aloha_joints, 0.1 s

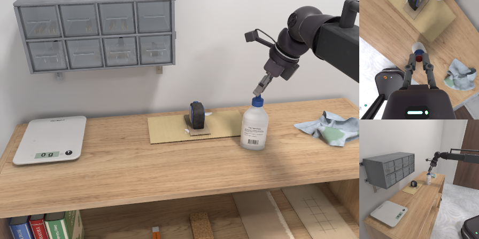R joints 43 139 141 18 -72 -47, 687 -518 977, 43 0 -90, 1 -100 0, 12. Torso joints 652. Camera 388 218 1354, 51 -69 -52, -80 -60 -1
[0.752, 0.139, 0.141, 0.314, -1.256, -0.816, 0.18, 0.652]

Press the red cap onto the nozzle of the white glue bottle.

[0.751, 0.140, 0.141, 0.309, -1.262, -0.813, 0.00, 0.652]
